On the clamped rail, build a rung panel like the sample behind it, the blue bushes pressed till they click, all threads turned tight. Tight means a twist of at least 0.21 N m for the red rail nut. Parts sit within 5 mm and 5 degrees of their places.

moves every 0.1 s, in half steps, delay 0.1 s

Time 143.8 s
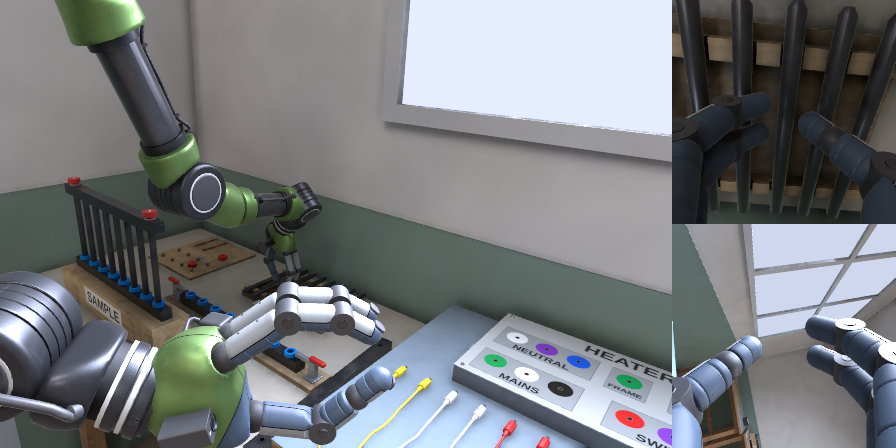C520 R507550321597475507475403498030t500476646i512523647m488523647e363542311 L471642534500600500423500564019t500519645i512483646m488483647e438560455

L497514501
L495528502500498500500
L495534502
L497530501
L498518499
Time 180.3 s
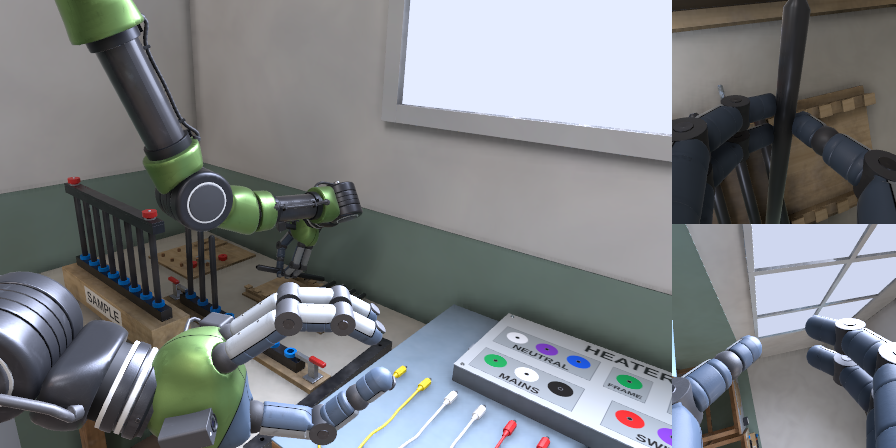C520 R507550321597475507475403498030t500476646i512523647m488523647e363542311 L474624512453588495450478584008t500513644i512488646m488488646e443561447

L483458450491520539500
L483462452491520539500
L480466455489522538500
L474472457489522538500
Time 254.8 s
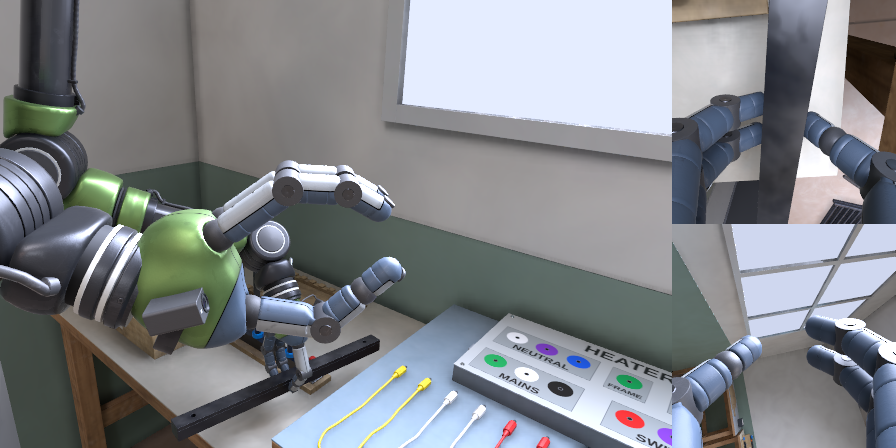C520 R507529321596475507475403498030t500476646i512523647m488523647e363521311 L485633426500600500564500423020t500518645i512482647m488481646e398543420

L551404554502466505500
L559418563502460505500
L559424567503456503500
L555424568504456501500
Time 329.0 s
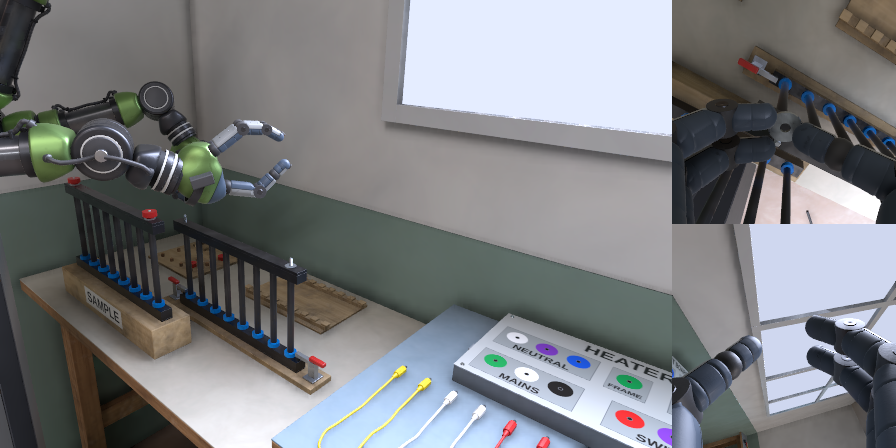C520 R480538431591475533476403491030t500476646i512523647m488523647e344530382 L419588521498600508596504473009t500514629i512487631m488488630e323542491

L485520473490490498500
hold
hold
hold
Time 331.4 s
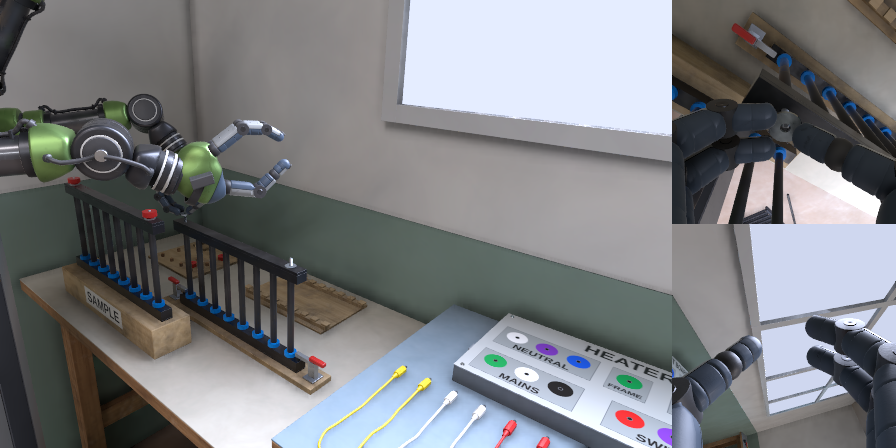C520 R480538431591475533476403491030t500476646i512523647m488523647e344530382 L417594517500600501598500481009t500514629i512487631m488488630e319540490

L500512500
L500512500
L500514500
L500514500
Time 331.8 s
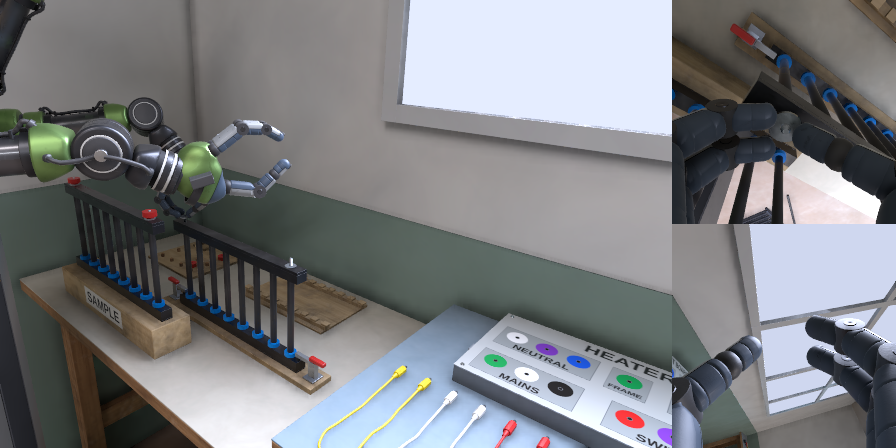C520 R480538431591475533476403491030t500476646i512523647m488523647e344530382 L417595517500600501598500481009t500514629i512487631m488488630e318539490

L503514500
hold
hold
L500502500
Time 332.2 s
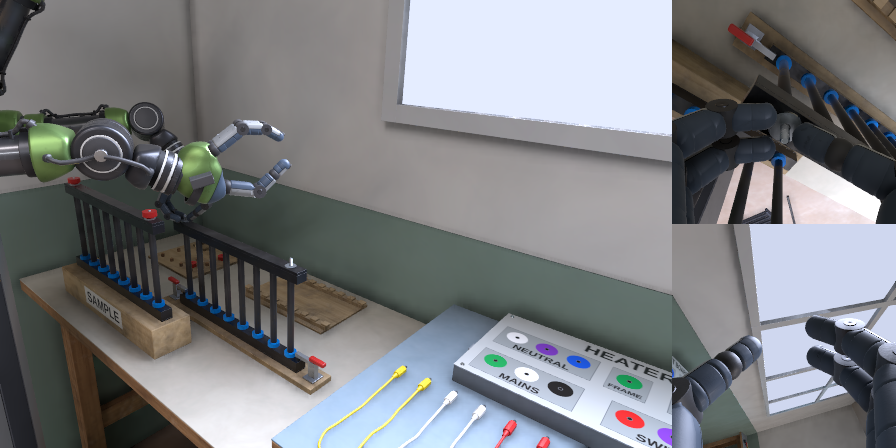C520 R480538431591475533476403491030t500476646i512523647m488523647e344530382 L417598517500600501598500481009t500514629i512487631m488488630e319540491

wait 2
L500498500t500497498i500503498
Lt500499499i500501499m500501499
L500496500t500501500i500499500m500499500
L500494500t500502500i500498500m500498500
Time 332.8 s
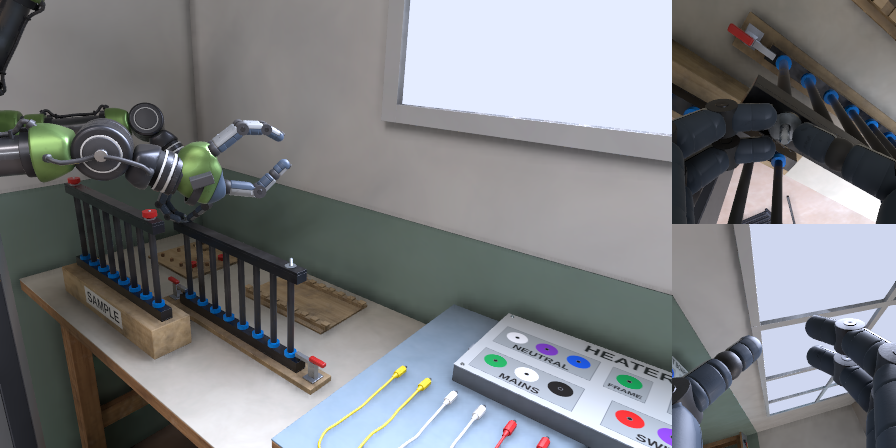C520 R480538431591475533476403491030t500476646i512523647m488523647e344530382 L417598517500600501598500481009t500514629i512487631m488488630e319540491

L500484500t500504500i500496500m500496500
L500472500t500510500i500490500m500490500
L502464501t500509500i500490500m500489500
L500464500
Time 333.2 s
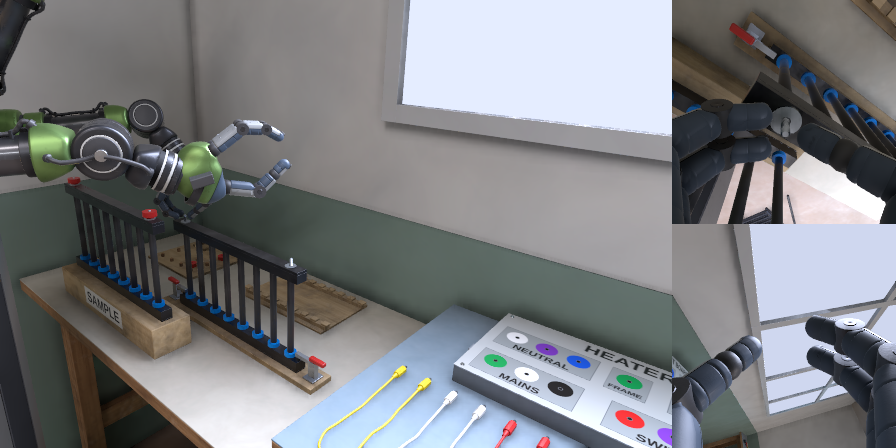C520 R480538431591475533476403491030t500476646i512523647m488523647e344530382 L417595517500600501598500481018t500518629i512483631m488484630e318539490

L502476501t500503500
L500488500
hold
hold
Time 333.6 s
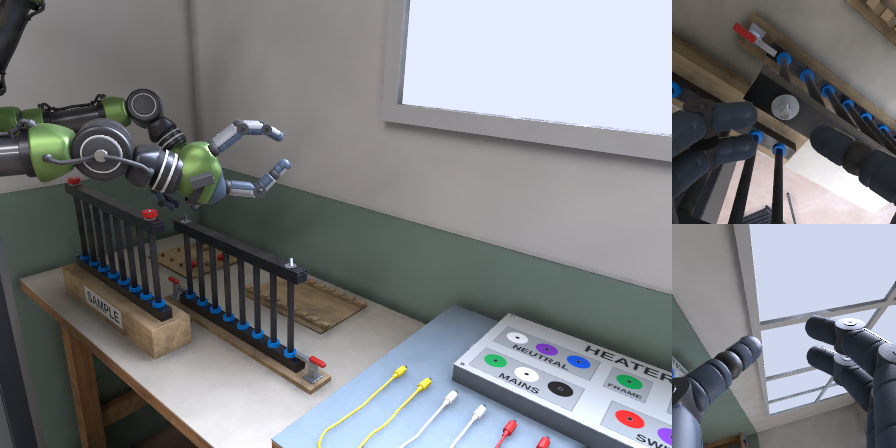C520 R480538431591475533476403491030t500476646i512523647m488523647e344530382 L417591517500600501598500481032t500525629i512476631m488476630e319540490

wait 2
R500490500e501490498 L500490500e498488499
R500474500e501474498 L500474500e498472499
R502458501e501458498 L500458500e498458499
R502454501e500454500 L502456501e498452499
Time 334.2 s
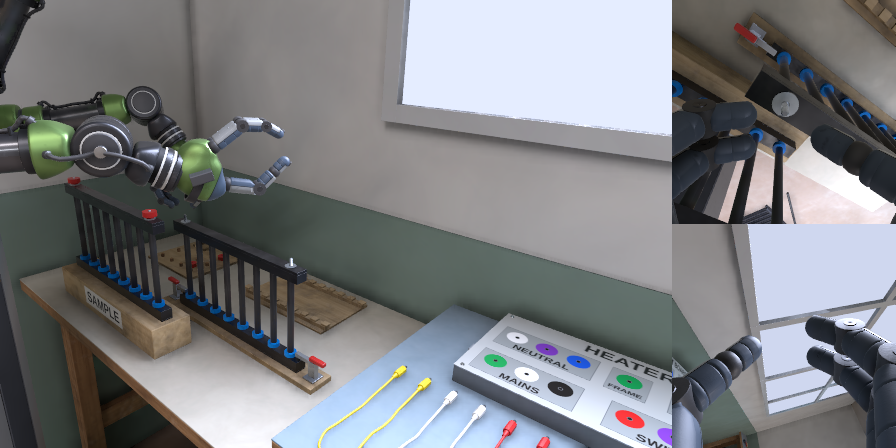C520 R480536431591475533476403491030t500476646i512523647m488523647e344528382 L417588517501600501598500481033t500525629i512475631m488475630e318538490

R500464500e500462500 L502464501e500460500
R500480500 L502480501
hold
L500498500
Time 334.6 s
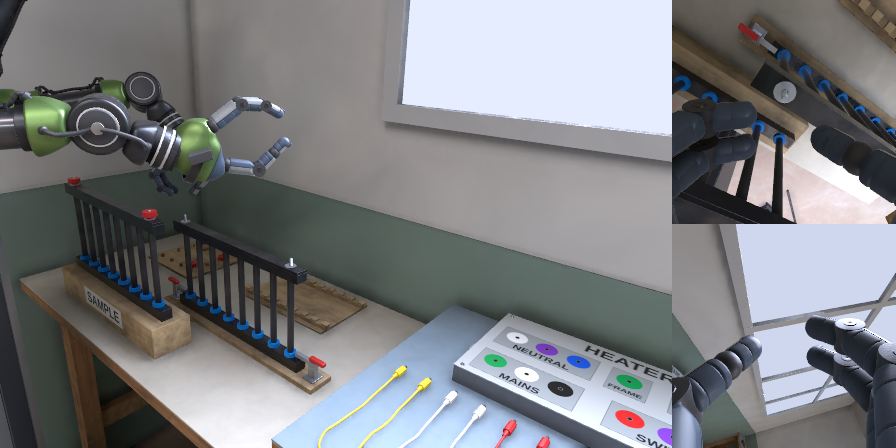C520 R480529431591475533476403491030t500476646i512523647m488523647e344521382 L417582517500600501598500481033t500525629i512475631m488475630e319531490

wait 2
Lt500501501m500500501
Lt500508508i500493507m500493507
Lt500524516i500477515m500477515
Lt500539516i500466516m500466516
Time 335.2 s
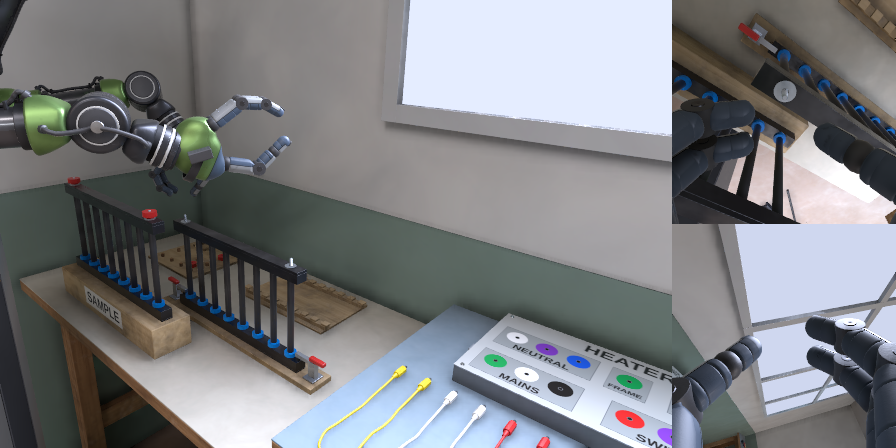C520 R480529431591475533476403491030t500476646i512523647m488523647e344521382 L417582517500600501598500481042t500530634i512471635m488471635e319531490

Lt500539508i500463509m500463509
hold
Lt500513499i500484499m500484499
Lt500505499m500493499
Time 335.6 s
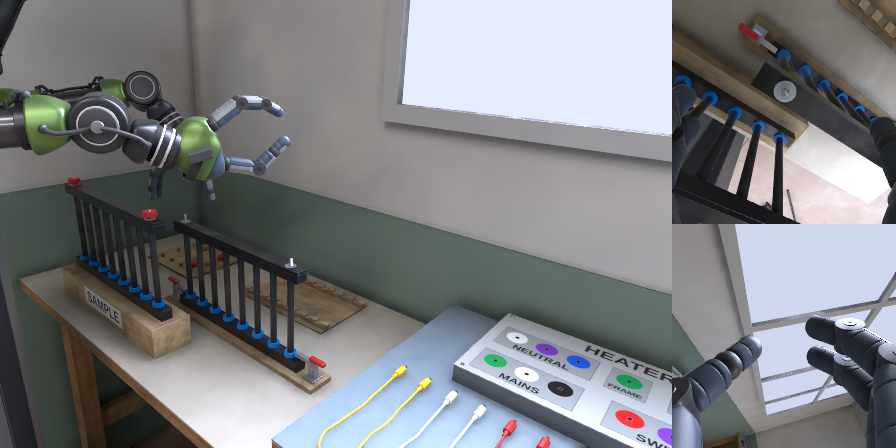C520 R480529431591475533476403491030t500476646i512523647m488523647e344521382 L417582517500600501598500481123t500572646i512431648m488431648e319531490

hold
L502502504502502501500t500495500i500505500m500505500
L506510512505512503500t500488500i500512500m500512500
L511520522508522506500t500488500
L516528533511534508500t500489499i500510499m500510499
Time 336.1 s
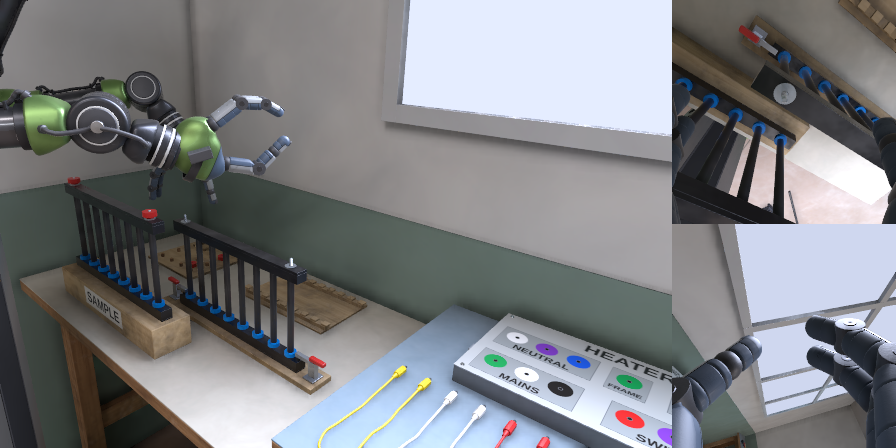C520 R480529431591475533476403491030t500476646i512523647m488523647e344521382 L417582518500600502598501479120t500569646i512432648m488432647e320531490

L521530539513540509500t500489499i500510499m500510499
L525530544513542509500t500488500i500511500m500511500
L528528544511544508500t500487500i500512500m500512500
L528524544508544506500t500487500i500512500m500512500
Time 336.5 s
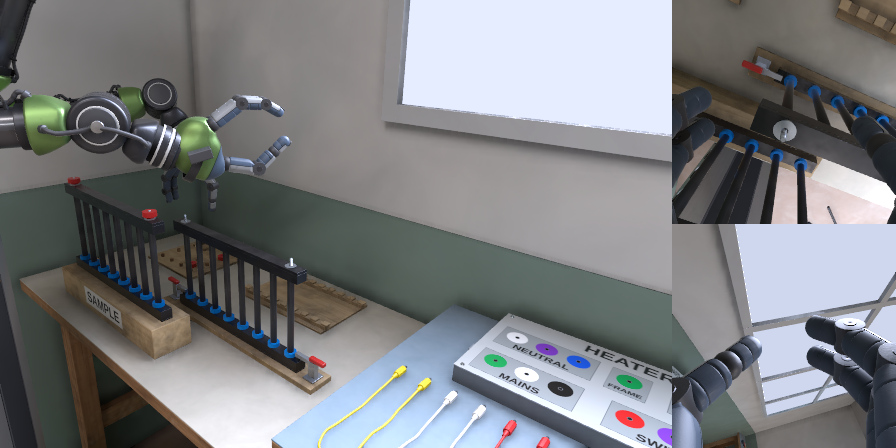C520 R480529431591475533476403491030t500476646i512523647m488523647e344521382 L420587524496599510590508457092t500555645i512445647m488446646e329536491

L531520543508544503500t500488500i500512500m500512500
L532518542506544502500t500488500i500512500m500512500
L534516543507546500500t500488500i500512500m500512500
L534516543506546499500t500488500i500512500m500512500
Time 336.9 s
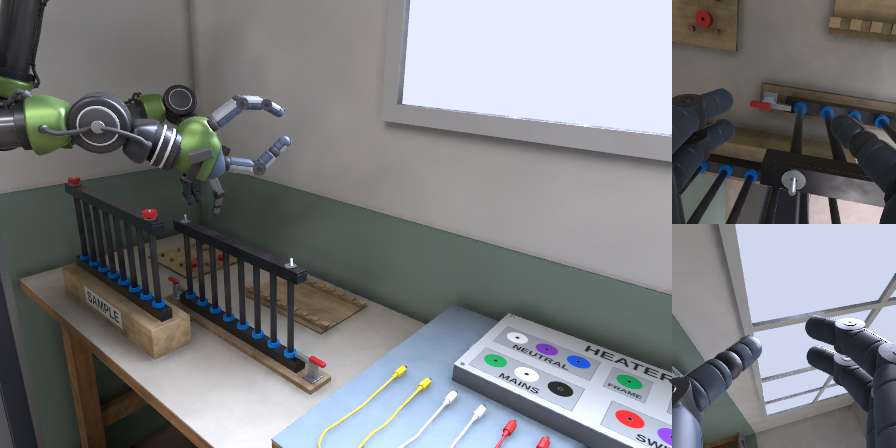C520 R480529431591475533476403491030t500476646i512523647m488523647e344521382 L426592532497599517575513435063t500540645i512459647m488460647e339540493

L534514546506546499500t500490500i500512500m500512500
L533516547506546499500t500497500i500502500m500502500
L529518549507546497500t500494499i500505499m500505499
L525522552507544497500t500499500i500501500m500501500
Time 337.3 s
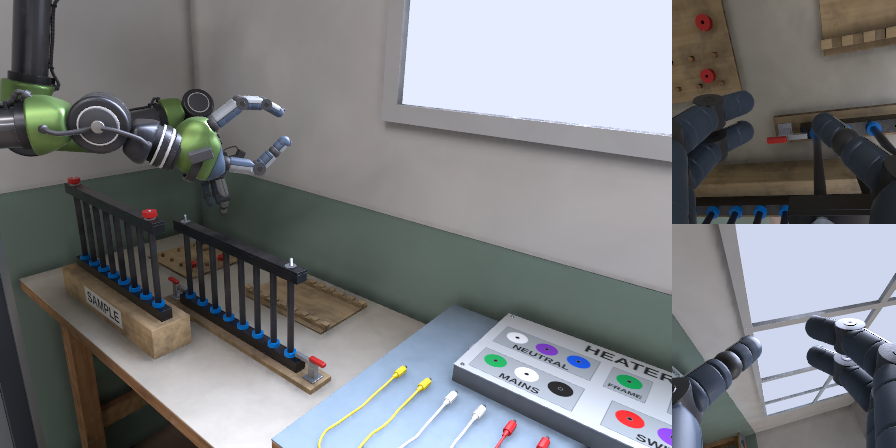C520 R480529431591475533476403491030t500476646i512523647m488523647e344521382 L432595541503598520553515417039t500528645i512472647m488472647e350543497

L520524555508544499500t500496499i500504499m500504499
L515530559508544499500t500500501i500503500m500502500
L509534560510546500500t500497500i500502500
L503538558509546501500t500501500i500499500m500499500
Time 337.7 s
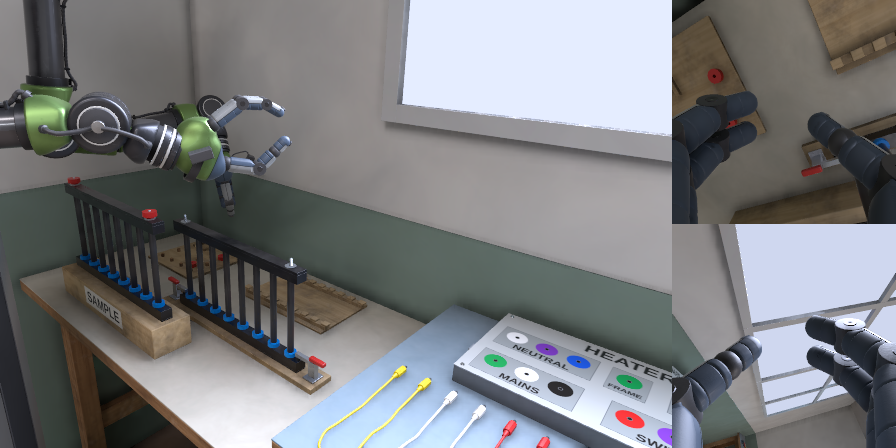C520 R480529431591475533476403491030t500476646i512523647m488523647e344521382 L436599551510597523528519406033t500525645i512474646m488474646e358545501

L496542558509546504500t500501500i500501500m500501500
L487546557508544506500
L480550554509544508500i500501500
L473552549508544510500
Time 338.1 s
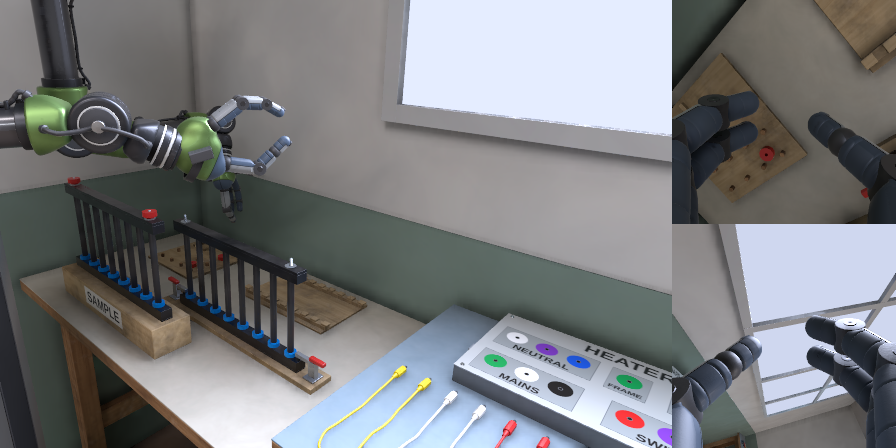C520 R480529431591475533476403491030t500476646i512523647m488523647e344521382 L436607561516596524500524403033t500525645i512475646m488475646e365545506

L465556546506544512500
L455558540504544512500
L452558535502544514500
L445556527501544516500
